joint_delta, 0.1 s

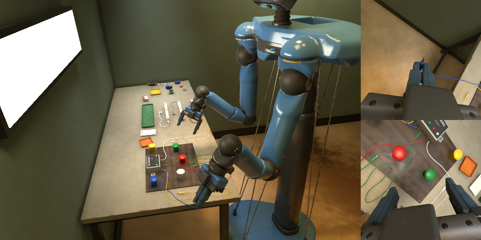R joints 4 -9 141 0 -107 -57, 418 -241 947, 43 -3 -90, 71 -60 36, 94. L joints 28 17 123 10 -108 -3, 529 411 1023, 54 10 -84, 31 -95 9, 7. Torso joints 662. Base. Camera 695 1098 1706, -16 -87 -46, -97 22 -7

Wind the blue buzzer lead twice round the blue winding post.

R501501499501500500500 L490497488493517485493
